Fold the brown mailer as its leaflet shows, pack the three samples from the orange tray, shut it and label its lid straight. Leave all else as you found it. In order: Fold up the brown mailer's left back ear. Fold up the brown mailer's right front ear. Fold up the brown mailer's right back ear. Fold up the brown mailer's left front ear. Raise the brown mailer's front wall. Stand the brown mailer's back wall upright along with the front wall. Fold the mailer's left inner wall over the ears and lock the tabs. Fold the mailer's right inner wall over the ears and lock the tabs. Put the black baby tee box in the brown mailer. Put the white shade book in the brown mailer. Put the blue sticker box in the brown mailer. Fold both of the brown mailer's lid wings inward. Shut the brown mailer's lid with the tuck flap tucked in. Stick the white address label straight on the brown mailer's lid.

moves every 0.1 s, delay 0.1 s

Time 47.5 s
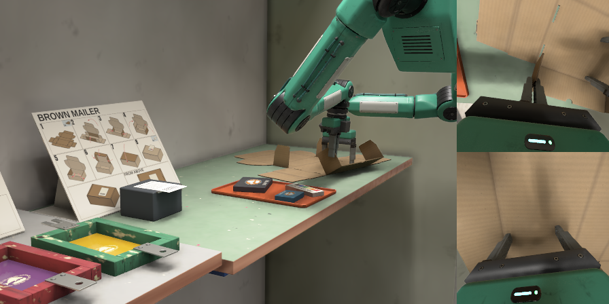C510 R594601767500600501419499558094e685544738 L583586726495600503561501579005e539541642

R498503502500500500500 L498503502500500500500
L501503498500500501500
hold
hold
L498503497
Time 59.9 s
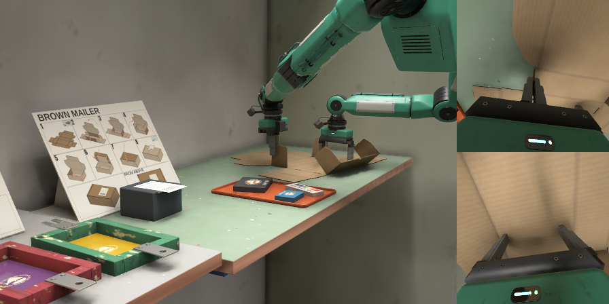C510 R593601771499600500429499570109e682544737 L538593767505600495568500573003e549513678

R499502503500501499500 L502500503503502502500 B500500500
R499501504500503500500
L502500496500500499500
L503501493499497499500
hold
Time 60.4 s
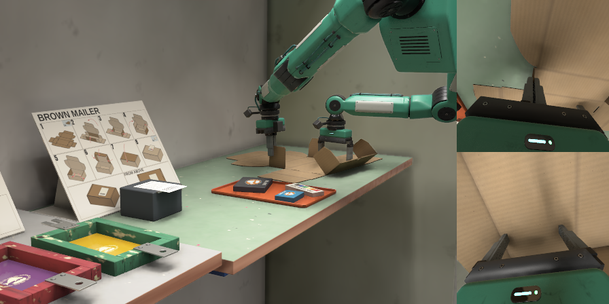C510 R591601772499600500429499570109e682544738 L537593767507600494566500575002e547515676

hold
hold
hold
hold
hold
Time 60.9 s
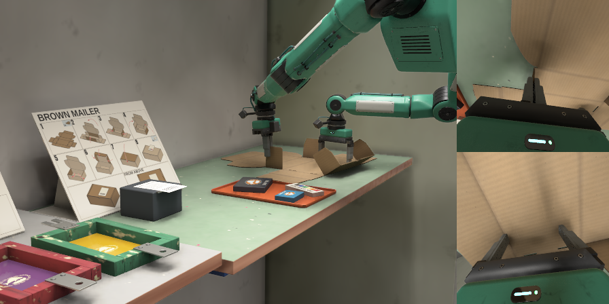C510 R592600772499600500429499570108e682544738 L534593764506600494564500577002e544516674

hold
hold
R500497499
R500495498
R501496496500498499500 L511501496
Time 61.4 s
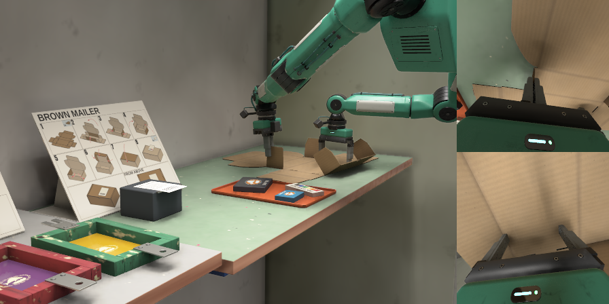C510 R592600772498600500429499571108e683544738 L534593765508600495564499577002e544516674

R500499493500497499500 L519501496
R500501490500495499500 L527501492
R502501487500494499500 L533501490
R504500488500495500500 L526501489
R503501491500497500500 L516501490
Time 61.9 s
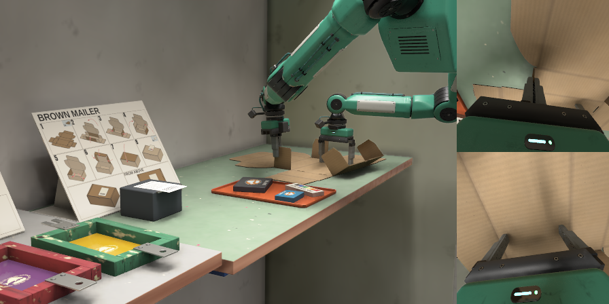C510 R593600768500600500424500565108e684544737 L542593762506600495565500576002e542521669

R501504495500498500500 L508501493
R500507497
R500513498
R501516498
R501516498
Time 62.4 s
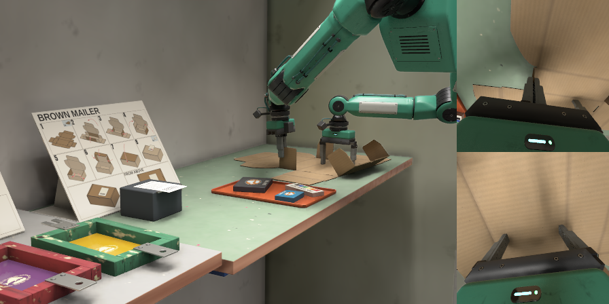C510 R593601766499600500422499563108e685545737 L545593760506600496565499576002e542524667

hold
hold
L503499496498501500505
L506496494
L509493491
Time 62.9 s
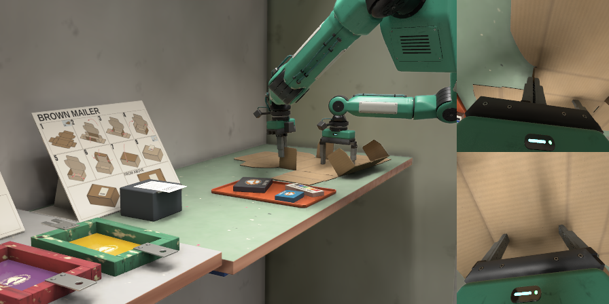C510 R593601766499600500422499563108e685544737 L546592760504600496565500576002e542523667

L512491489
L514490489
L514491489
L514493489498502498500
L514494489500502500500e504496507
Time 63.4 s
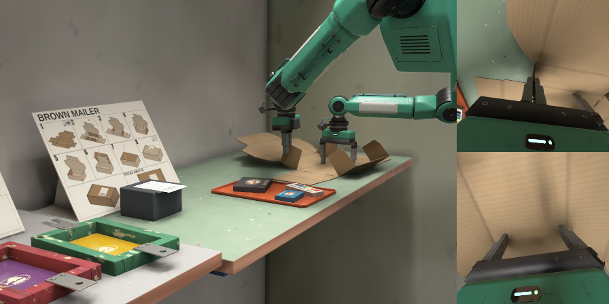C510 R593601766499600500422499563108e685544737 L550588756502600498564500577003e540526662

L515495489503501504500
R500516499 L515496489506501507500
L515497489508502509500
L514498489509502510500
L514500490509501510500
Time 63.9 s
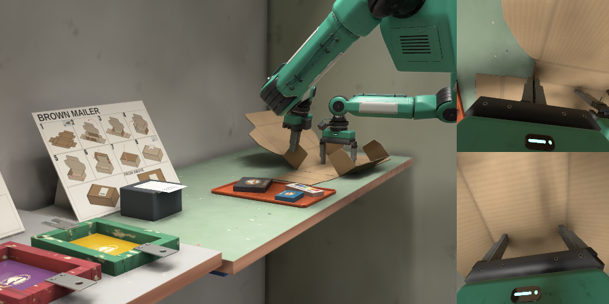C510 R593601766499600500422499562108e685544737 L554586752484598512565501576003e536530654

L513501490509501511500
L513502490510501511500
L513504490510501511500
L513505491509501511500e508505502
L512506491509501510500e509504504
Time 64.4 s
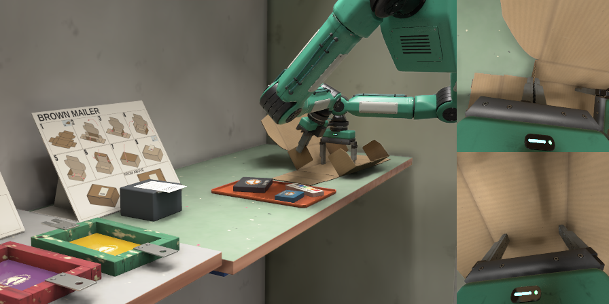C510 R593601766499600500422499562108e685544737 L560585748458584534564501577002e535536646

L512508491507501508500
L511508492504501505500
L509508494501501501500
hold
hold
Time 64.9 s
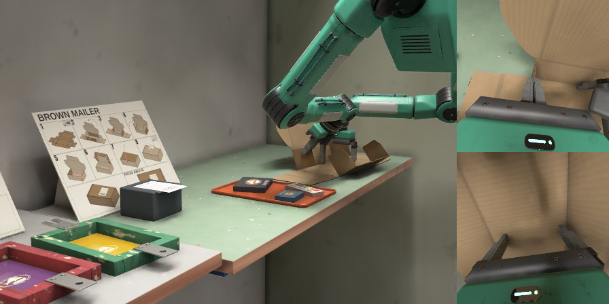C510 R593601766499600500422499562108e685544737 L562586746448574543564500577003e537538644

hold
L507508495498501497492
L510511491498500498500
L512514490
L513517489
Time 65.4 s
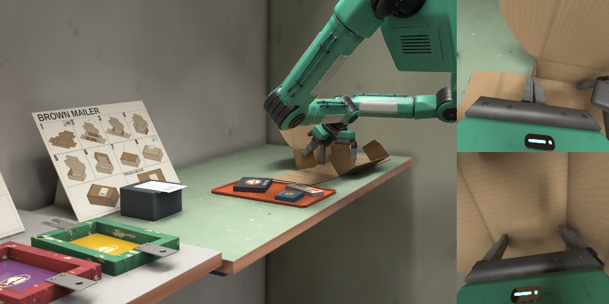C510 R593601766499600500422499562108e685544737 L564587745446572544564500577002e537539643

L512518490
R500514499500501500492 L511518491
R501506499
R502495500 L505512495
R504474500501501501492
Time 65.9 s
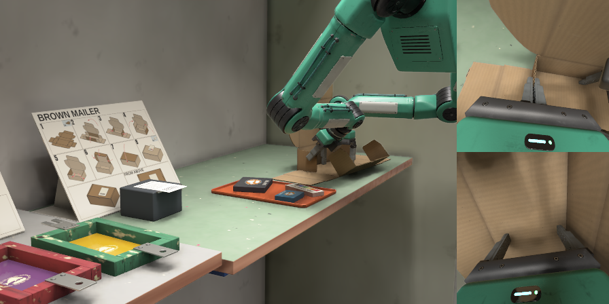C510 R594601766499600500422500562100e685544737 L567590743447573543563500577002e540541642

R507453500502501502500 L503510496
R513448500506501506492
R520453501509500509500
R530463500509499511492
R538473500509499510500
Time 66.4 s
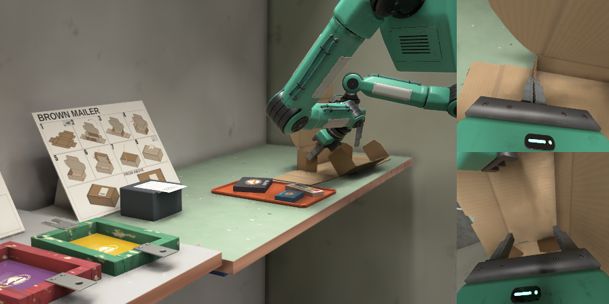C510 R601578767489599509423486562077e696541740 L567591742447573543563500578002e540541642

R546486500507500508492e559489493
R548496500505500505500
R540501500503500503492
R527501500502500502500
R513501499501500501492
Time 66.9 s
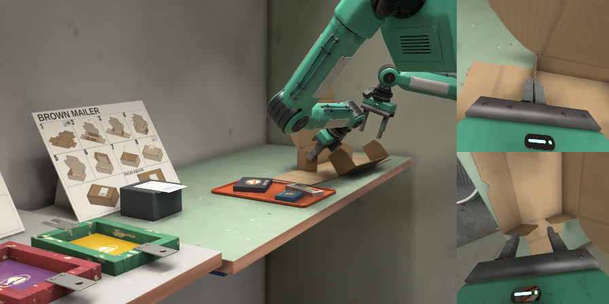C510 R625573767477595519426470560061e729534736 L567591742447573543563500578002e539541642

hold
R499502498500499499492
hold
R500501499
R500502499
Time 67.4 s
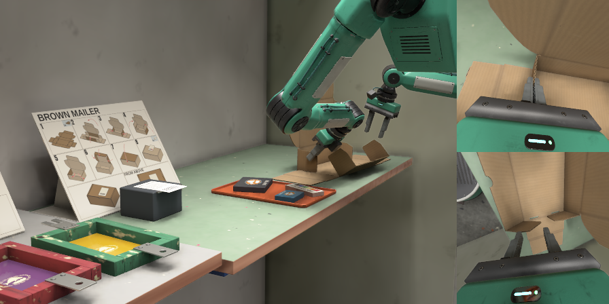C510 R625574767477595519426470560045e730533736 L567591742447573543563500578002e539541642

R500511501500501500500
R498519504499501499500
R492517508498501498500
R485510512497500497500
R481511516494500493500
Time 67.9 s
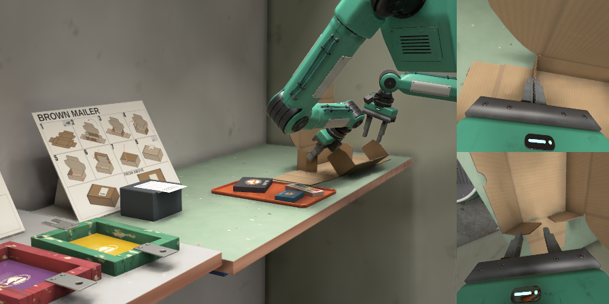C510 R623578770479596517426473561045e727535736 L567591742447573543563500578002e539541642

R478516519491501490500
R478520519490501488500
R481523516490500489500
R486522512493500492500 L503509497496501496500
R491520507496500495500
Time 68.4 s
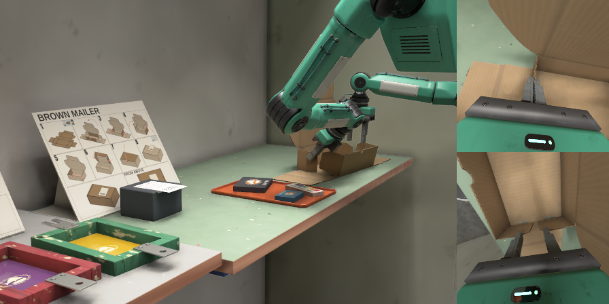C510 R612582780497600502423497564044e704536744 L567591742447573543563500578002e540541642

R497517502
R501514498500500500491
R502514498500500500500
R503513497
hold
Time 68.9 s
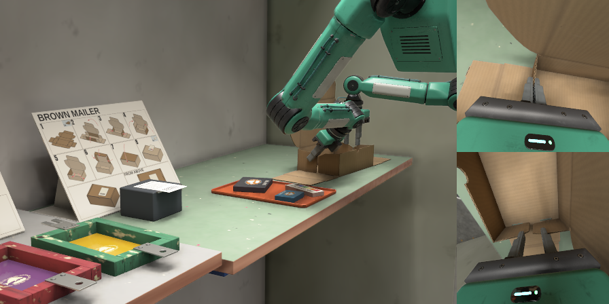C510 R609584782499600501423499564035e698536746 L567591742448574543563500577002e540541642

R504512496
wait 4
R504513496 L501505498
R504514496 L501502499497501497530
hold
L500501499497501497500
